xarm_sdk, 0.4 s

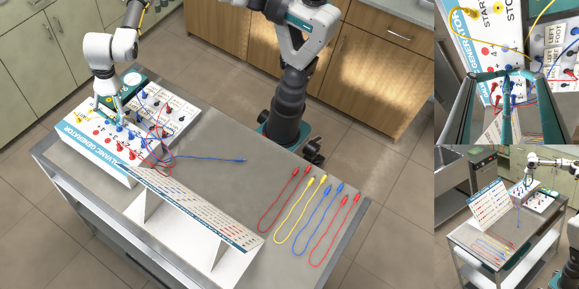R 738 -244 144, 12 7 -99, -83 55 -6, 2, tips 0 -7 200, 7 4 200, -7 4 200. Base. Camera 1078 501 1157, -41 -36 -84, -67 74 1
arm.set_servo_cartesian([738.2, -244.4, 143.8, -176.4, 7.0, -123.2])
arm.set_gripper_position(12)
arm.move_thumb(0.0, -6.6, 199.7)
arm.move_index(7.1, 4.1, 200.1)
arm.move_middle(-6.9, 4.3, 200.1)
base.move(0.0, 0.0, 0.0)

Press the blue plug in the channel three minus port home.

arm.set_servo_cartesian([739.0, -244.6, 125.4, -176.4, 7.0, -123.2])
arm.set_gripper_position(0)
arm.move_thumb(0.0, 1.7, 197.7)
arm.move_index(-1.9, -0.9, 197.1)
arm.move_middle(1.9, -1.6, 196.2)
base.move(-0.1, 0.0, 0.0)
